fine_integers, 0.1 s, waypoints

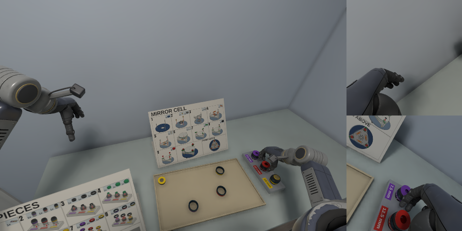R 424 -563 66, -1 0 -100, 98 -18 -1, 44, tips 15 18 125, 24 77 126, 6 76 126, -10 40 66, -21 39 59. L 567 210 365, 0 0 -100, -100 0 0, 96, tips 15 12 123, 21 -106 124, 4 -106 125, -13 -107 122, -28 -104 102. Base. Camera 116 -21 716, 76 -19 -63, -24 -97 0
42423,-56333,6593,-24133,-20031,107,4365,1499,1771,12482,2402,7651,12602,629,7621,12553,-951,4002,6553,-2128,3921,5935,56729,20956,36464,22205,-22203,-25,9600,1507,1198,12309,2109,-10566,12423,399,-10620,12530,-1253,-10691,12154,-2813,-10437,10222,0,0,0

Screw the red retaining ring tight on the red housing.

42399,-56471,6597,-19196,-24742,13,4373,1465,1710,12482,2397,7633,12600,626,7626,12549,-954,4012,6563,-2110,3919,5938,56763,20982,36442,22210,-22204,-14,9600,1507,1198,12309,2109,-10566,12423,399,-10620,12530,-1253,-10691,12154,-2813,-10437,10222,1,8,3
